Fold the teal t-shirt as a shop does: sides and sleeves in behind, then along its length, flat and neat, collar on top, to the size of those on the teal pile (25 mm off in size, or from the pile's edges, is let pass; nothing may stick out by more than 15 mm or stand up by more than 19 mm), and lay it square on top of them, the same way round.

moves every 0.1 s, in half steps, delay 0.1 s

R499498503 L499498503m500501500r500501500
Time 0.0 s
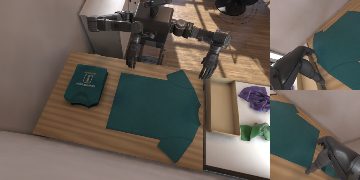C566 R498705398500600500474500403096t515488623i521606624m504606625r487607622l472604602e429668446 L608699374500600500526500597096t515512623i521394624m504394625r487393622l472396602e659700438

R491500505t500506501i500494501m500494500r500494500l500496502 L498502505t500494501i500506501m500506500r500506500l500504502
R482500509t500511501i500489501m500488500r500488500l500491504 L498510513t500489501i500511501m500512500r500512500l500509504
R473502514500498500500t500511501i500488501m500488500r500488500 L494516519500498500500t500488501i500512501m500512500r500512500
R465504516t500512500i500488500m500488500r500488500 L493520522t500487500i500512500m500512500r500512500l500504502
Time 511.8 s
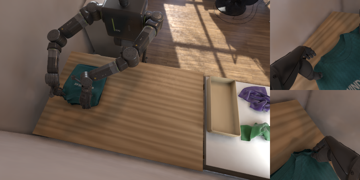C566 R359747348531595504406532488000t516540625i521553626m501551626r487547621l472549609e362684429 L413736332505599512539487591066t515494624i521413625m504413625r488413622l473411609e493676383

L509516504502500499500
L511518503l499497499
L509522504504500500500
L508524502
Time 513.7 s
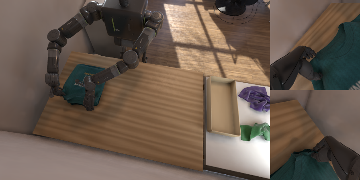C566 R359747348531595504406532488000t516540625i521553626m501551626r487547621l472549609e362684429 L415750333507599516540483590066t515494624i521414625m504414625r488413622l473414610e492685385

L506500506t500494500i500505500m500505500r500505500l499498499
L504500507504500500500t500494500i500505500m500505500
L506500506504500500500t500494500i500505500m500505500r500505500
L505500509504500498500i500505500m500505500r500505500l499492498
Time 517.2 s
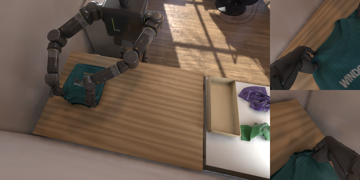C566 R359747348531595504406532488000t516540625i521553626m501551626r487547621l472549609e362684429 L418749339511596526538472588005t520453620i520416625m505451627r488438621l472411609e492684384

Li501511498r500503501l501501500
Lr500503500
Lt497486492i500510498r500503500
hold
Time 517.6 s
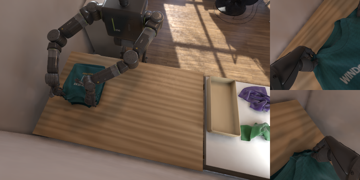C566 R359747348531595504406532488000t516540625i521553626m501551626r487547621l472549609e362684429 L418749339512596526538471588000t523445617i520425625m506452626r488440622l473415610e492684384

hold
Li501510499
Lt496486492r500501500
hold
hold
Lt496485491i500510498
hold
Lr500501500
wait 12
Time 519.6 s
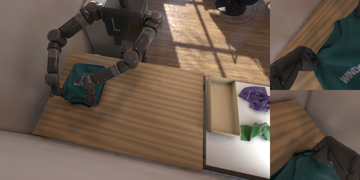C566 R359747348531595504406532488000t516540625i521553626m501551626r487547621l472549609e362684429 L418749339512596527538471588000t523444617i520426625m506452626r488442622l473415610e492684384

hold
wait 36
R503496501501500502500 L503498501498500501500
L502496499496500502500
L501492497496500502500
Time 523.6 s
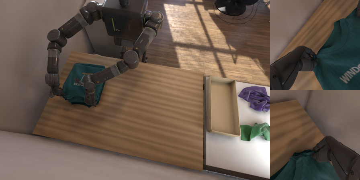C566 R359747348531595504406531488000t516540625i521553626m501551626r487547621l472549609e362684428 L418749339511596525538472588000t523444617i520426625m506452626r488442622l473413610e493684384

R501494502 L502488495495500503500
R504490503499498503500 L501484497493500504500t495491495i500505499m499510494l500498499
R504488503499496503500 L503482501491500505500t494499500i500501500m499507496l500497499
R504486503500494504500 L504480503491502505500t494502502i500498501m499506497
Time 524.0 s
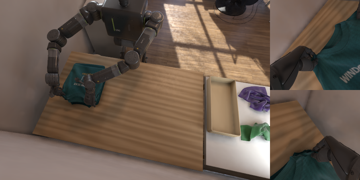C566 R359746348530595504405530487000t516540625i521553626m501551626r487547621l472549609e362684429 L417747338509597522539476589000t523444617i520426625m505452626r488443622l473414610e494684383

R504482503498492505500 L504476503490502503500i500499500
R505478504499488507500 L504474507490502503500
R504476507499488507500 L506472511491502505500t495499499r500501500
R506472506499488507500 L507472512491502505500
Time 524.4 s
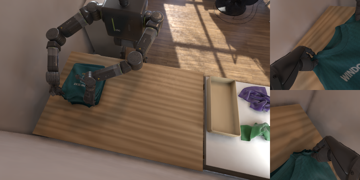C566 R359742349525597506405526480000t516540625i521553626m501551626r487547621l472549609e361682430 L417742339507599515541484590000t522446619i520424625m504454625r488443622l473413610e499682380

R506472506498488505500 L507472514493502504500
R506474506498490505500 L507474514493502504500t495499500
R506478506500492504500 L505480513495502503500e508484494
R505486504499496503500 L504488507
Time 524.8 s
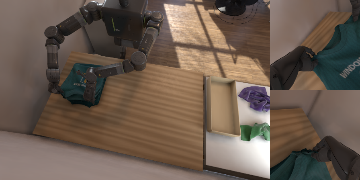C566 R359737350521598506406522473000t516540625i521553626m501551626r487547621l472549609e359680432 L418737341504600509542490590000t522446619i520424625m504454625r488443622l473412610e504679377

hold
hold
R503496501
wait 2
R503496501
